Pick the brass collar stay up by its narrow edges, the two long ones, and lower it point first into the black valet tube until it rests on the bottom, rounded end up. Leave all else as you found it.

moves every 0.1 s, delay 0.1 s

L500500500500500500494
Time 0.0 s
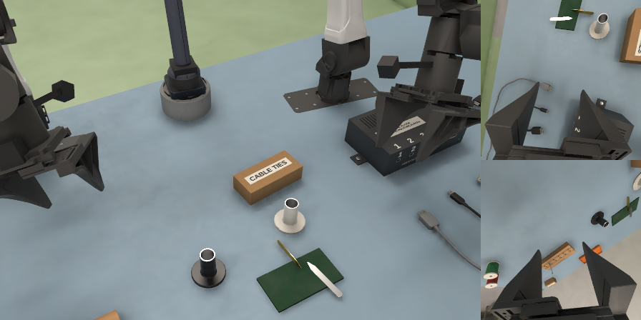C543 R445624359531592475595473518075 L559625384486588454451534580075

L498500498501503499500
L496499494503507498495
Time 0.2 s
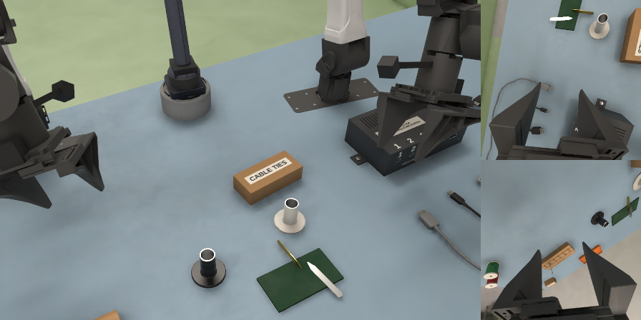C543 R445624359531592475595473518075 L559625384485588454451534581069

L493497488504512496500
L491495481505517494494
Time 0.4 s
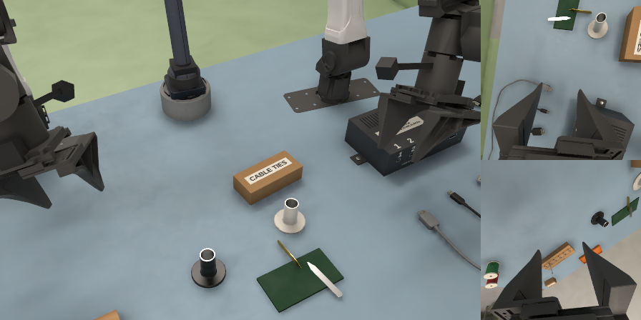C543 R445624359531592475595473518075 L558625382484589458456532584064

L488494478505519493500
L487495477505521492494
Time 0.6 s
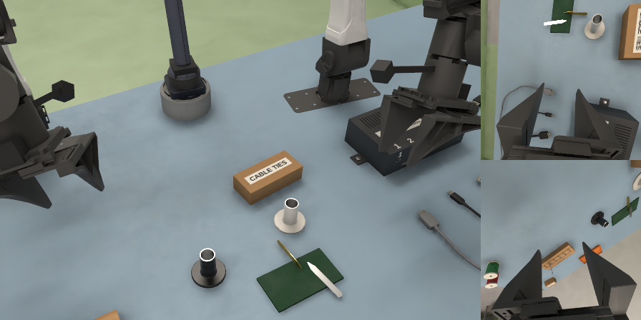C543 R445624359531592475595473518075 L556624379483591462467532589058

L485497478505521492500
L484499478505521492495
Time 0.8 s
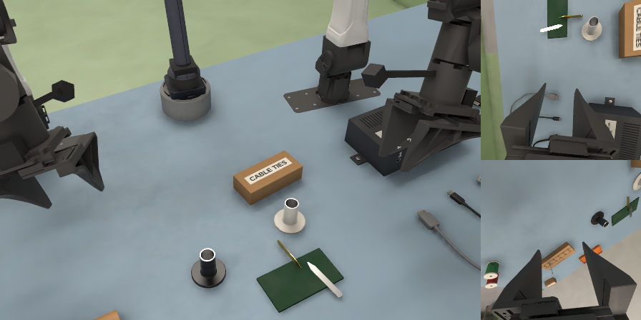C543 R445624359531592475595473518075 L555623376483592465476531592052

L483501479505521493500
L481502480505521493494
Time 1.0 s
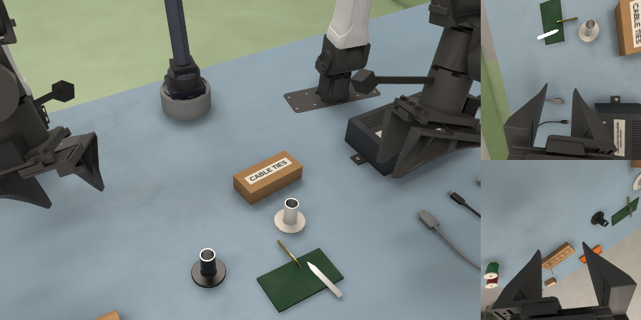C543 R445624359531592475595473518075 L551623371483594470492529595047

L479504481505522493500
L478505481505522493494
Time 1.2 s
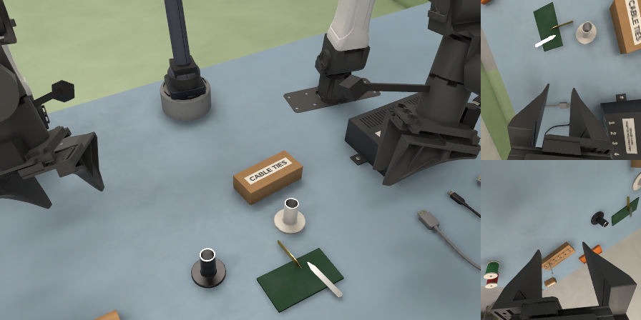C543 R445624359531592475595473518075 L548623368483595475505526596041

L477507481504522493500
L477509482504522493495
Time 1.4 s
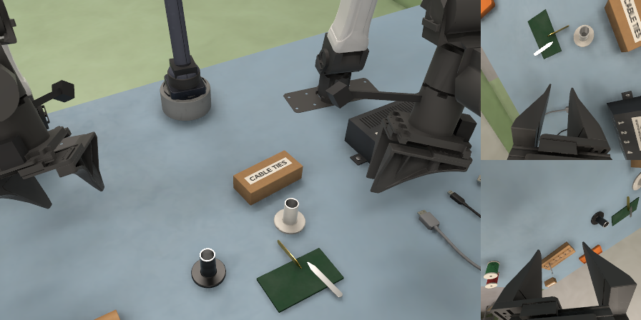C543 R445624359531592475595473518075 L544624365484596479518524595035

L476510484504522493500
L476512485505522493494
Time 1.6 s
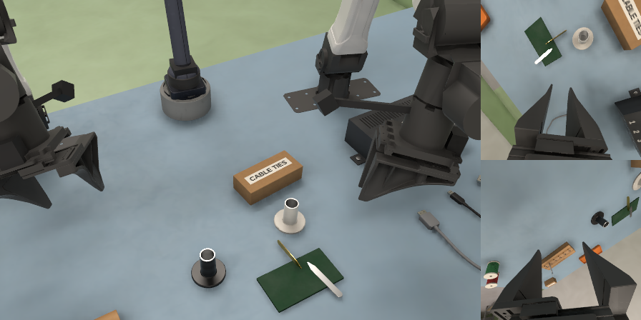C543 R445624359531592475595473518075 L540625362485597483531521593030

L475513486505522493500
L475514488505522493496
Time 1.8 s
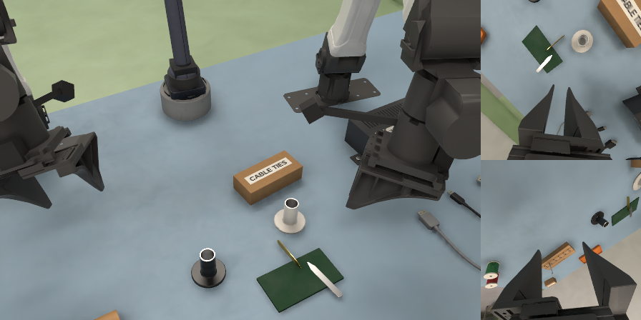C543 R445624359531592475595473518075 L536627360487598487543517589024

L474515490504522493500
L473516491504522493500
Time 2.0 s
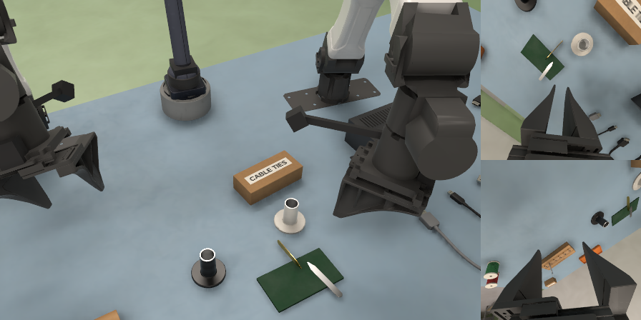C543 R445624359531592475595473518075 L532629358490599491554514583020

L472518493504522493500
L471520494504522494500
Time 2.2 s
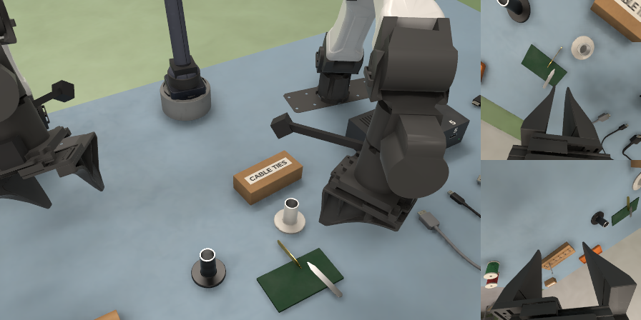C543 R445624359531592475595473518075 L527632356492599494565510576020

L471522496505522494500
L472525497505522494500
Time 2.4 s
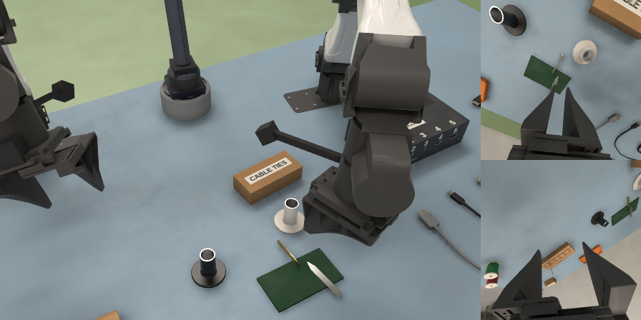C543 R445624359531592475595473518075 L522635356495600497574506567020

L475526497503519494500
L480525496501515496500
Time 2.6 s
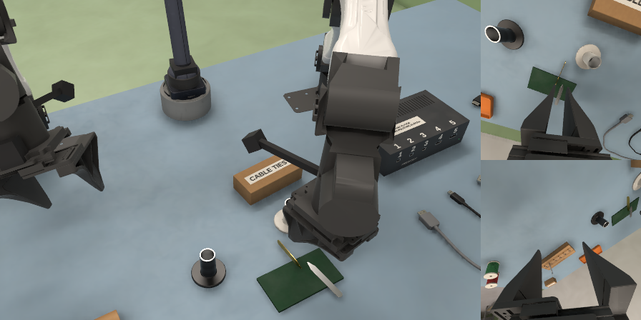C543 R445624359531592475595473518075 L518639355498600499581503558020

L487519497500510497500
hold
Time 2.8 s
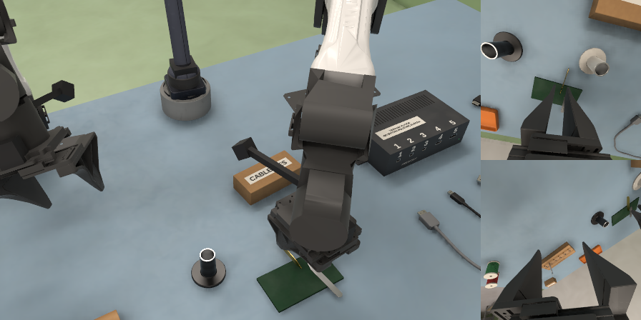C543 R445624359531592475595473518075 L515642355500600500585501552020

L496506497
hold
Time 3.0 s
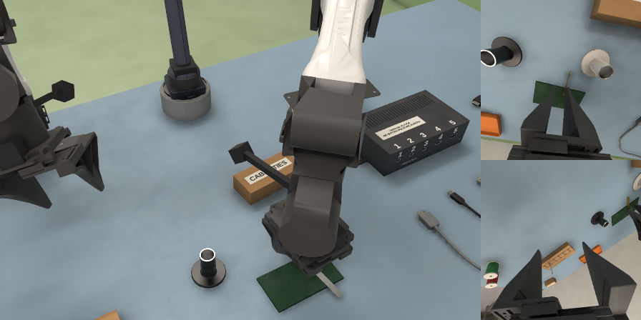C543 R445624359531592475595473518075 L515643355500600499586500551020

L499504497
L501503501
L504502506
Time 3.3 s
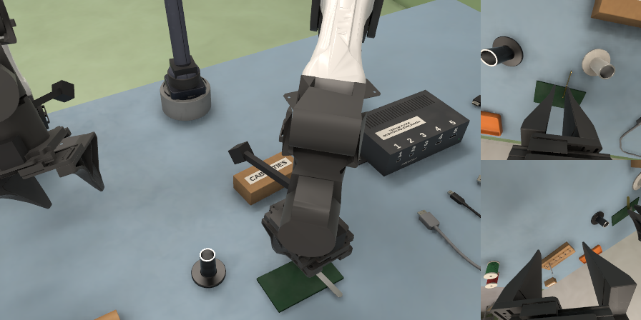C543 R445624359531592475595473518075 L515643355500600499586501551020

L505503510501501500500
L505503510502502500500
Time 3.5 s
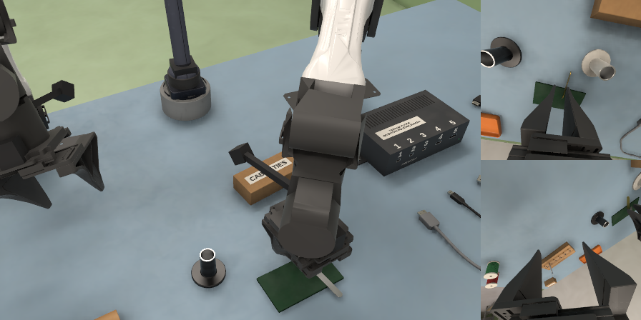C543 R445624359531592475595473518075 L516645356500600501586500551020

L504504506501501500500
L502506501500501500500
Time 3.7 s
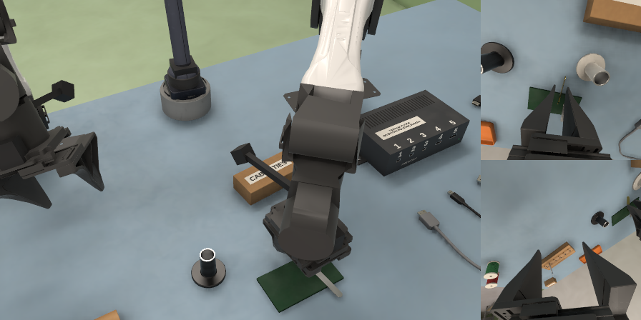C543 R445624359531592475595473518075 L516646358500600502586498550020

L502510501501500500500
L501511501501500500500
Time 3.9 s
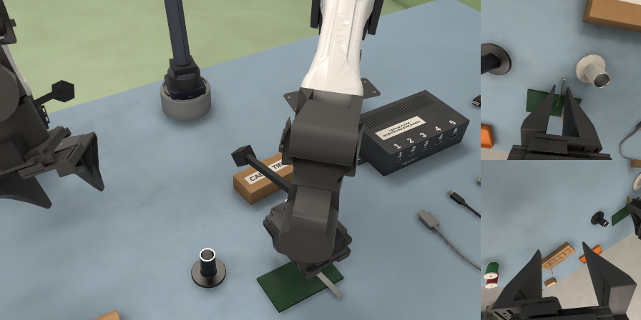C543 R445624359531592475595473518075 L516647358500600502586498550020

L498511500
L494506495500500500500
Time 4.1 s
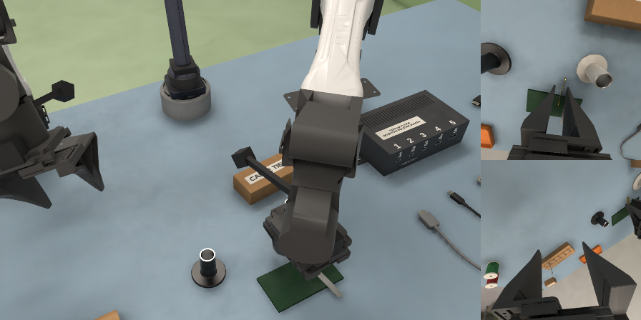C543 R445624359531592475595473518075 L516648358500600502587498550020

L492504492
L491502491
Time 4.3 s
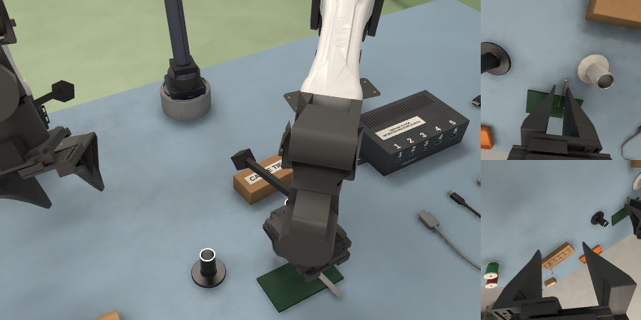C543 R445624359531592475595473518075 L515648357500600502586499550020

L491502494
L494502498500500500500
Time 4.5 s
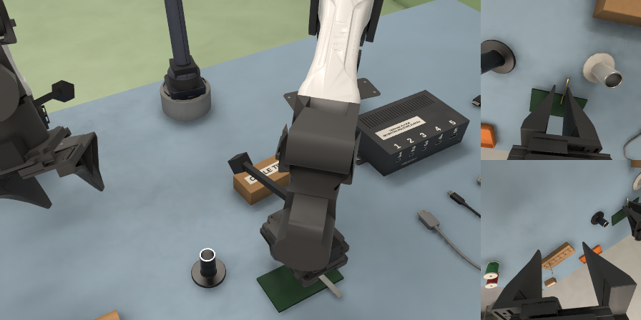C543 R445624359531592475595473518075 L514648355500600502586499550020

hold
hold
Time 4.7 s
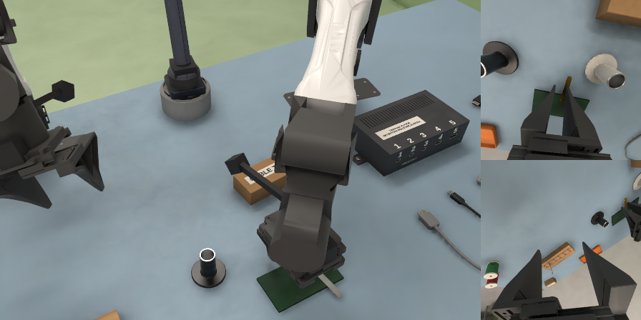C543 R445624359531592475595473518075 L513648355500600502586499550020

L503499503496502498500
L506497507493504496500
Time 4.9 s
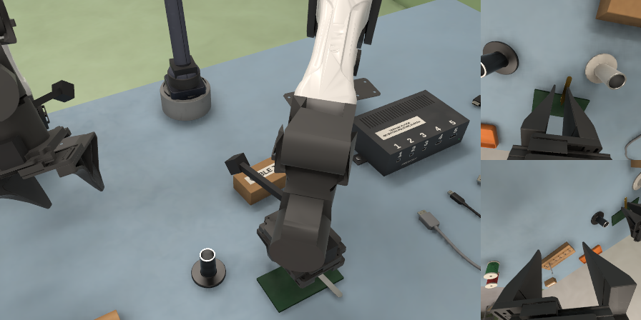C543 R445624359531592475595473518075 L513648355501600501587499550020

L507497508
L504497505496503498500
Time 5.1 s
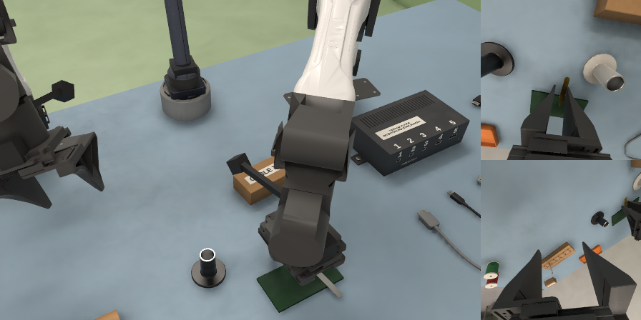C543 R445624359530592475595473518075 L515649357503600497588499548020

L501501502
L500503502
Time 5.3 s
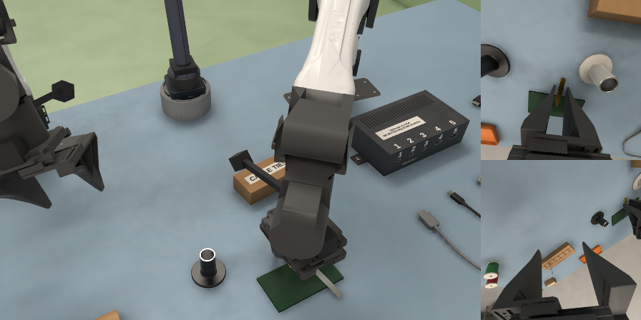C543 R445624359531592475595473518075 L515650357504600497588499548020

L500503502500501499500
L500505502
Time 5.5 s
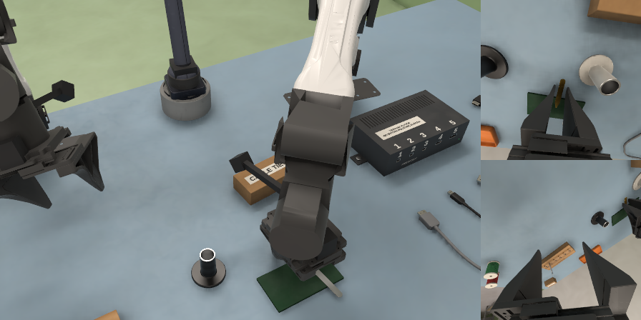C543 R445624359531592475595473518075 L515650357503600496588499548020

L501507502
L501509502
L501509503
hold
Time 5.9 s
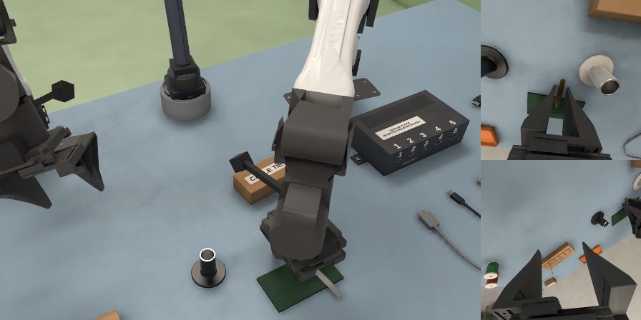C543 R445624359531592475595473518075 L515650357503600496588499547020

hold
L501510503502501499495
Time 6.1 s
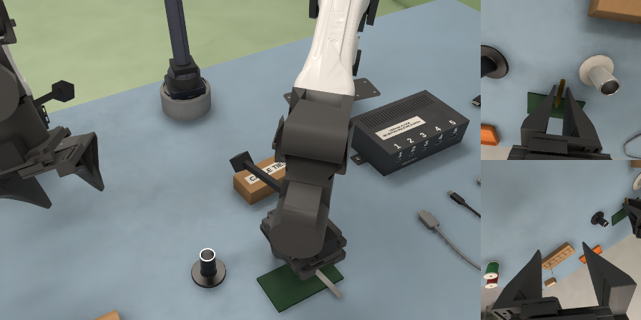C543 R445624359531592475595473518075 L515650357503600495588499547020

hold
L500509502501501499495
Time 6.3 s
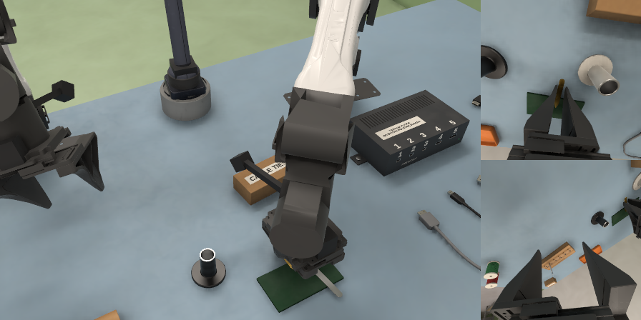C543 R445624359531592475595473518075 L515650357503600496588499547015

hold
L500510502501501499497
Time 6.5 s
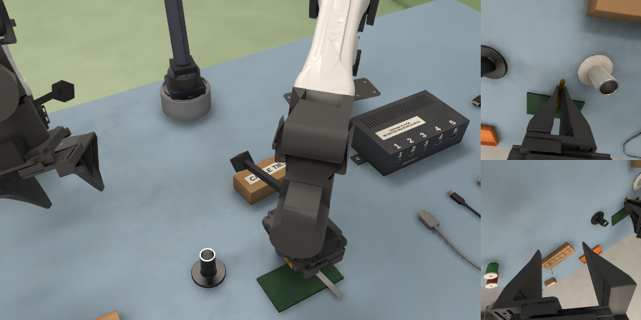C543 R445624359531592475595473518075 L515650357504600496588499547010

hold
hold
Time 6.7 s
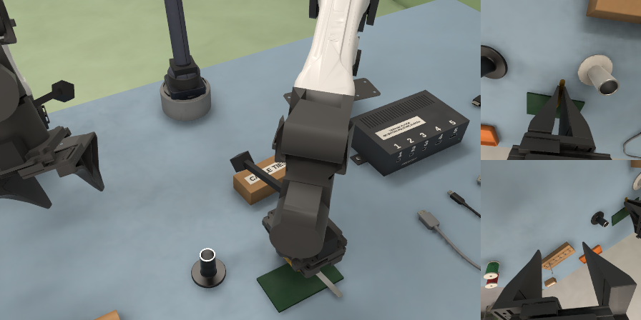C543 R445624359531592475595473518075 L515650357504600496588499547008

hold
L500502500500501499497
L500495499499501500500
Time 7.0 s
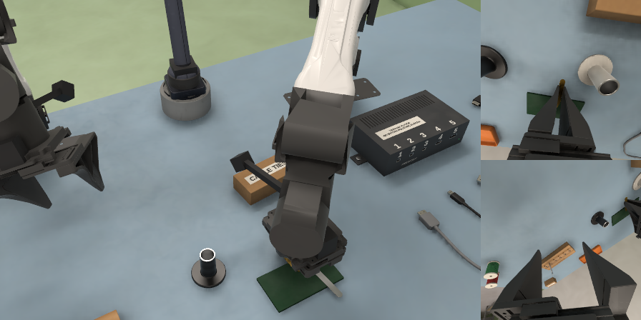C543 R445624359531592475595473518075 L515650357504600496588499547008

L499487498
L499482498
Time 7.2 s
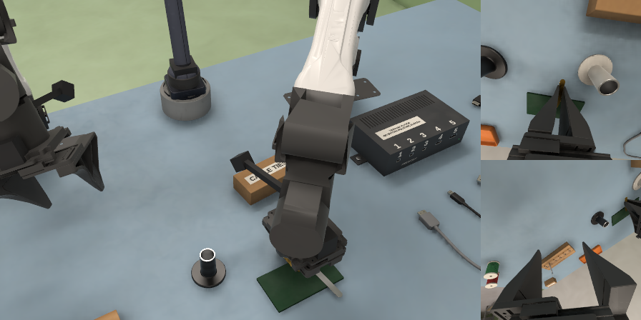C543 R445624359531592475595473518075 L516650358504600496588499547008

L500484493500496501500
L502491489502491502500
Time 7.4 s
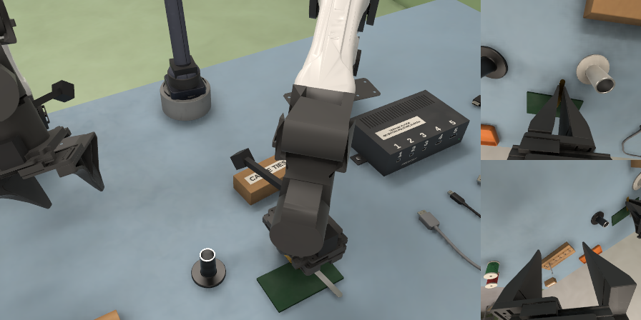C543 R445624359531592475595473518075 L516647358504600497588498547008

L501497486504488503500
L503501486506486504500
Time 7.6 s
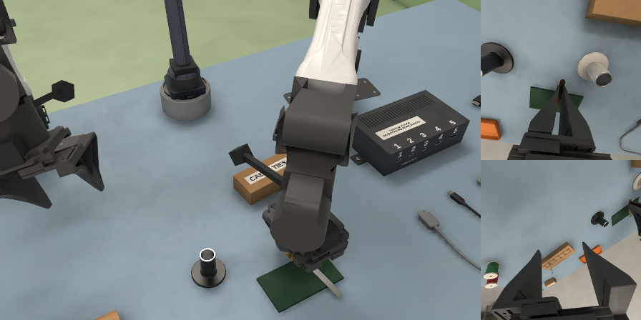C543 R445624359531592475595473518075 L516645356503600497586499552008

L504504488507487504500
L504506491506489503500
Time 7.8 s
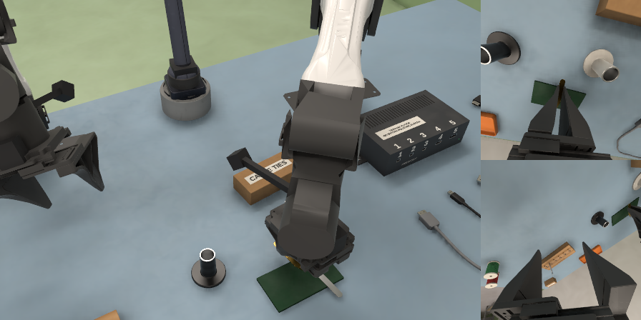C543 R445624359531592475595473518075 L516645353500600500581500558008

L502505494
hold
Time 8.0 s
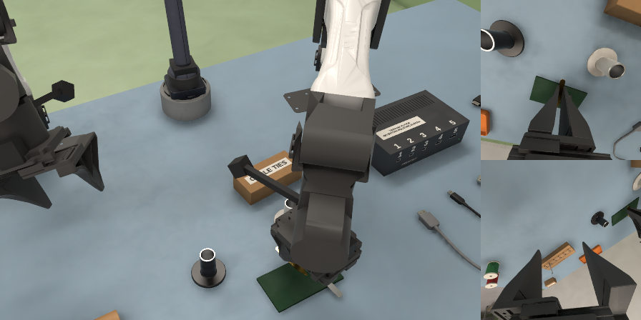C543 R445624359531592475595473518075 L517646352499600503578499563008

L500502498501498501500
hold
